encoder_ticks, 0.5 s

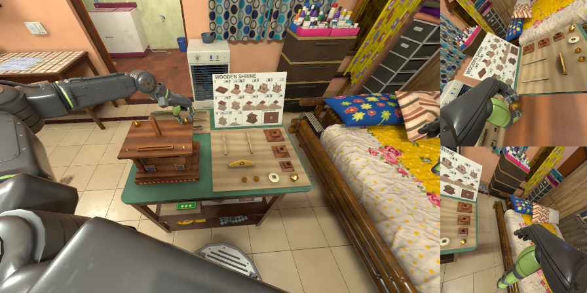R joints 102 73 -67 123 -101 101 -119, 410 -320 1182, 0 0 -100, 96 -26 0, 96, tips 15 -12 123, 21 106 124, 4 106 125, -13 107 122, -28 104 102. L joints 101 65 -110 91 105 -44 -18, 535 323 982, 0 0 -100, -80 60 0, 16, tips 17 -32 124, 24 -63 125, 5 -63 125, -10 -43 56, -22 -42 51. Torso joints 452. Base. Head 18 50. Camera 95 24 1416, 61 20 -77, 31 -95 0
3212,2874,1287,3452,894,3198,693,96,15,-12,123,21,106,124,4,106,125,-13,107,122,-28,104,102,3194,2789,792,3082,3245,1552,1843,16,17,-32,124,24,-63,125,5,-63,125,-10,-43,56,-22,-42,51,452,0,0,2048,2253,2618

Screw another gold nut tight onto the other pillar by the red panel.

3212,2874,1287,3453,894,3197,693,96,15,-12,123,21,106,124,4,106,125,-13,107,122,-28,104,102,3033,2627,1020,2728,3485,1125,1089,1,15,-54,116,22,-51,121,5,-53,120,-10,-43,55,-22,-42,50,452,0,0,2048,2253,2617
